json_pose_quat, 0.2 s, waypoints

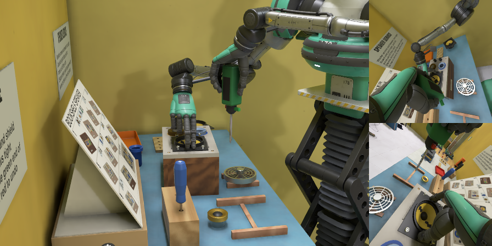R 429 -216 150, 1 0 -100, 48 88 0, 90, tips 15 -4 124, 24 101 126, 6 101 125, -10 40 66, -22 39 59. L 369 -85 318, 0 0 -100, -10 99 0, 36, tips 16 -21 124, 22 -72 126, 4 -72 126, -12 -69 122, -28 -66 109. Base. Camera 1107 858 593, -50 -81 -30, -85 53 -2
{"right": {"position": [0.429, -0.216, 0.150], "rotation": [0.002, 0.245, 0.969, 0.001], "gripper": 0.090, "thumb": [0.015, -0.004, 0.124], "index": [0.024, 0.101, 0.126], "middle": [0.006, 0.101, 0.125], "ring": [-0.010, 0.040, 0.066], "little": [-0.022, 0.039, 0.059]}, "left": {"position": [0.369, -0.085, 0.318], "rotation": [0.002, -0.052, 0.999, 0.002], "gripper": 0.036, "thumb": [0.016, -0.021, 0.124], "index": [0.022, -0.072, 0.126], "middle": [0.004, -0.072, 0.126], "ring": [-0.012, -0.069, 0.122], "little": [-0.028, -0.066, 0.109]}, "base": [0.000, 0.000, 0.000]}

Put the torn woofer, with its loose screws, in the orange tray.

{"right": {"position": [0.429, -0.217, 0.149], "rotation": [0.001, 0.245, 0.969, -0.001], "gripper": 0.084, "thumb": [0.015, 0.006, 0.125], "index": [0.024, 0.099, 0.126], "middle": [0.006, 0.096, 0.126]}, "left": {"position": [0.369, -0.086, 0.319], "gripper": 0.020, "thumb": [0.018, -0.059, 0.110], "index": [0.021, -0.050, 0.119], "middle": [0.005, -0.059, 0.121], "ring": [-0.012, -0.064, 0.120]}}
